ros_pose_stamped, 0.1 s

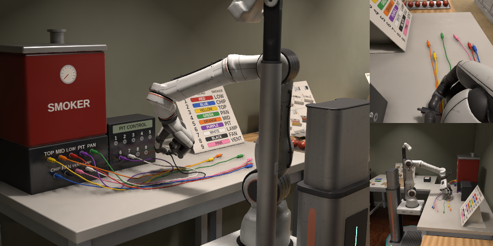R 536 -23 58, 54 4 -84, -31 -92 -24, 0, tips 25 52 155, 26 78 157, 9 64 89, -15 61 80, -31 59 72. Base. Camera -844 1197 522, 71 -68 -18, -69 -72 0
pose: {position: {x: 0.5357, y: -0.0233, z: 0.0584}, orientation: {x: -0.941, y: 0.187, z: -0.273, w: 0.075}}
gripper: {position: 0.0000}
thumb: {thumb_x: 0.0251, thumb_y: 0.0517, thumb_z: 0.1550}
index: {index_x: 0.0260, index_y: 0.0782, index_z: 0.1566}
middle: {middle_x: 0.0095, middle_y: 0.0644, middle_z: 0.0888}
ring: {ring_x: -0.0146, ring_y: 0.0609, ring_z: 0.0796}
little: {little_x: -0.0311, little_y: 0.0593, little_z: 0.0724}
base: {forward: 0.0000, left: 0.0000, turn_left: 0.000}

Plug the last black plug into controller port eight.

pose: {position: {x: 0.5608, y: 0.0049, z: 0.0574}, orientation: {x: -0.950, y: 0.094, z: -0.273, w: 0.116}}
gripper: {position: 0.0005}
thumb: {thumb_x: 0.0260, thumb_y: 0.0603, thumb_z: 0.1509}
index: {index_x: 0.0273, index_y: 0.0702, index_z: 0.1524}
middle: {middle_x: 0.0095, middle_y: 0.0644, middle_z: 0.0887}
ring: {ring_x: -0.0149, ring_y: 0.0613, ring_z: 0.0792}
little: {little_x: -0.0305, little_y: 0.0592, little_z: 0.0725}
